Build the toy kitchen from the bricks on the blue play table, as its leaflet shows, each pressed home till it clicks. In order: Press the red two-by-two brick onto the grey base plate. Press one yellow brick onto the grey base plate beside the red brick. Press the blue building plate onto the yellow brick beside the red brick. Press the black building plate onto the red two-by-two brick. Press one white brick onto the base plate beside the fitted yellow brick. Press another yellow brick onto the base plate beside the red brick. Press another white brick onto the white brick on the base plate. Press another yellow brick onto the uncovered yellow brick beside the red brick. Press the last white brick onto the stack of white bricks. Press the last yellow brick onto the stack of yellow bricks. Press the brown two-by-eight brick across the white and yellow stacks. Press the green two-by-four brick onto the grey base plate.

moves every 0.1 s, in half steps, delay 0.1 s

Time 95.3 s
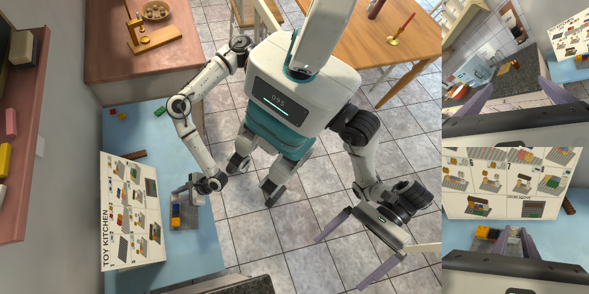C564 R458754313429570494492500600030e470669372 L583670249428537441457543579128e649714313

hold
R500504500
R500506500
R500508500
R500512500499500498500
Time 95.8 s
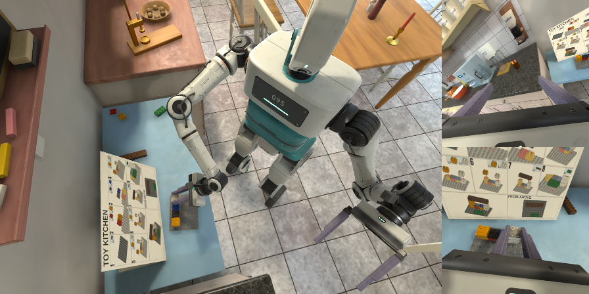C564 R458754313429570494492500600030e471670371 L583670249428537441457543579128e649714313

R500520500500500497500
R498526501501500494500
hold
hold
R501514502499500498500
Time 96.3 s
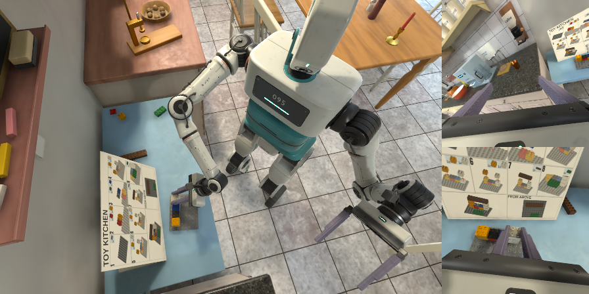C564 R458754312429571495492499600030e471670371 L583670249428536441457543579128e649714314

R501504502
R501498502
R501494502499500498500
R500492500
hold
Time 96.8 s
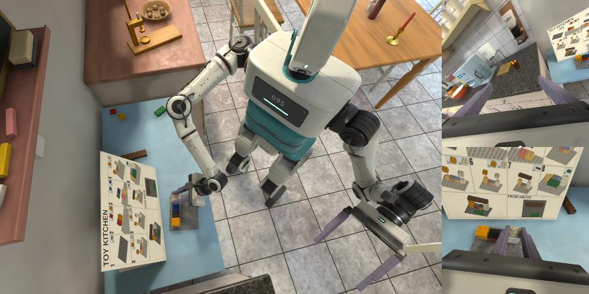C564 R459754313430571495492500600030e470670372 L583670249428537441457543579128e649714313

hold
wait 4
R500502500
R500504500
R500506500
R500508500
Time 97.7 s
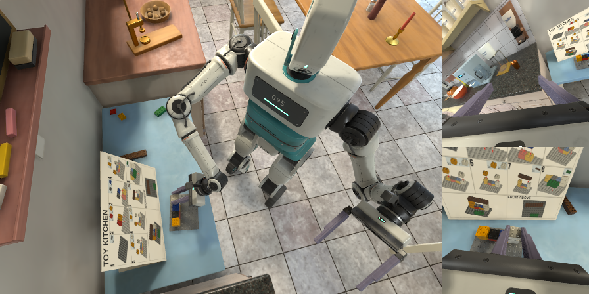C564 R459754313430571495492500600030e470670372 L583670249428537441457543579128e649714313

R500510500
R500512500
R500516500500498497500
R498520501
R498518501
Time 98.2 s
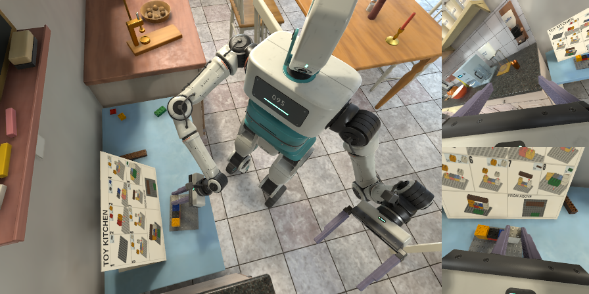C564 R458756312430571494492500600030e471671371 L583670249428537441457543579128e649714313

hold
hold
R500510500
R500502500500500500516
hold
hold
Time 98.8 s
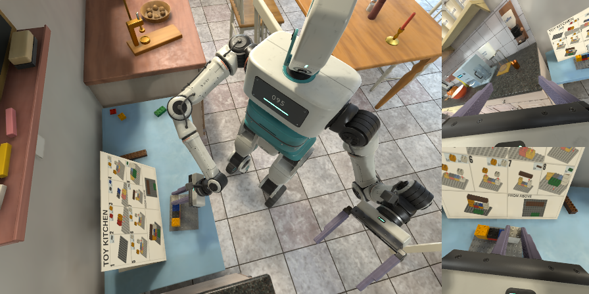C564 R458756312429571495492500600034e471671371 L583670249428537441457543579128e649714313

hold
R498498501
hold
hold
hold
R500488500
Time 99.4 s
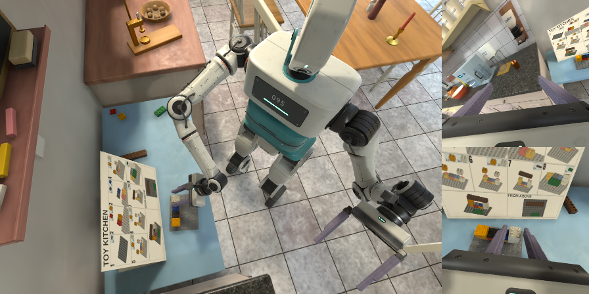C564 R458756313430571494492500600046e471671372 L583670249428537441457543579128e649714313

R500470500
R498444504500506500500
R494424512500512500514
R480414529500518500500
R465418549500522500500
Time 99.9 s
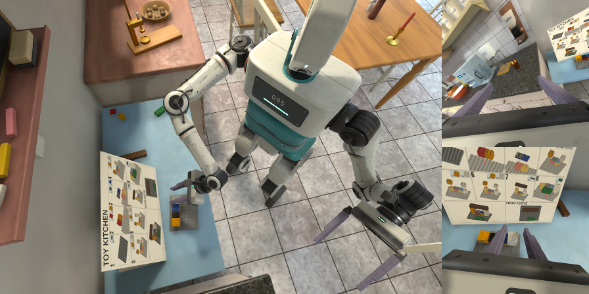C564 R458744314429571497496500600046e468665373 L583670249428537441457543579128e649714313

R453438566500522500500
R443460579501522502500e459466554
R437478584501520502500
R435492585500516500500
R435502588502516499500
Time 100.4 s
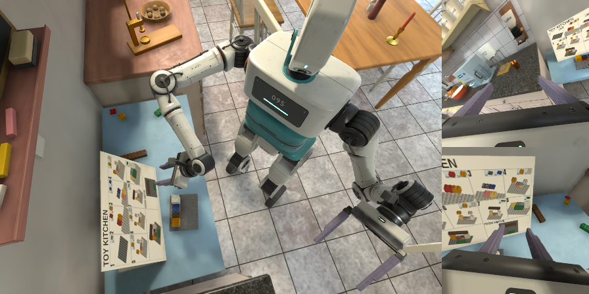C564 R445729332430571511515501599060e457655386 L583670249428537441457543579128e650714313

R435508588501516502500
R435512585501516502500
R436512587500516500500
R436512587500514500500e483492575
R436510587500514500500
